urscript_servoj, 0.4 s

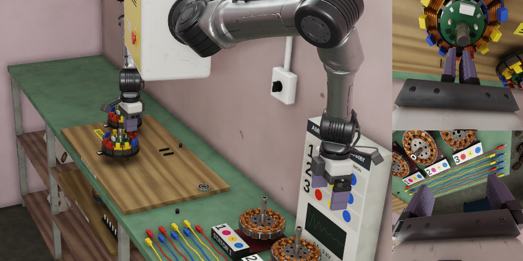R joints -43 121 -12 126 72 -30 56, 301 -447 1135, 0 0 -100, 0 -100 0, 94. L joints -31 80 -68 117 -15 -37 111, -29 428 938, 0 0 -100, -23 97 0, 10. Torso joints 619. Base. Camera -350 -1648 1893, 24 88 -42, 97 -24 4
servoj([-0.7472, 2.1104, -0.2043, 2.1954, 1.2527, -0.5276, 0.9745]) # right
rq_move(0) # right
servoj([-0.5349, 1.3891, -1.1812, 2.0469, -0.2569, -0.6533, 1.9393]) # left
rq_move(227) # left
set_torso([0.619])
set_base([0.000, 0.000, 0.0000])

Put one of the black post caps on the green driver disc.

servoj([-0.5422, 1.3765, -1.1829, 2.0350, -0.2699, -0.6542, 1.9453]) # left
rq_move(255) # left
